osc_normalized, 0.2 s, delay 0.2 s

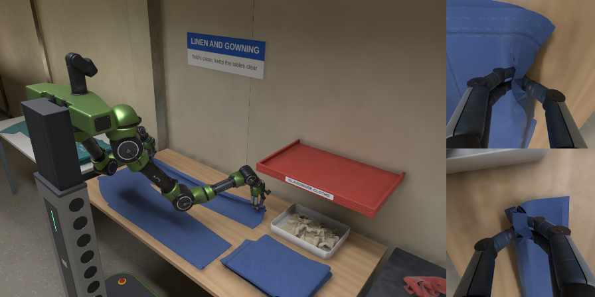R 667 -489 65, 3 -14 -99, -100 0 -3, 0, tips 0 -4 144, 12 10 146, -12 10 146. L 625 398 62, 4 0 -100, 100 1 4, 0, tips 0 3 145, 12 -14 146, -12 -12 147. Base. Camera -567 -1325 1107, 67 60 -43, 67 -74 1

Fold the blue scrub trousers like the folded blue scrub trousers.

[-0.107, -0.002, 0.123, -0.016, -0.043, -0.011, 1.00, 0.000, 0.000, 0.000, 0.000, 0.000, 0.000, 0.000, 0.000, 0.000, -0.082, 0.002, 0.093, 0.000, -0.037, -0.001, 1.00, 0.000, 0.000, 0.000, 0.000, 0.000, 0.000, 0.000, 0.000, 0.000, 0.000, 0.000, 0.000]
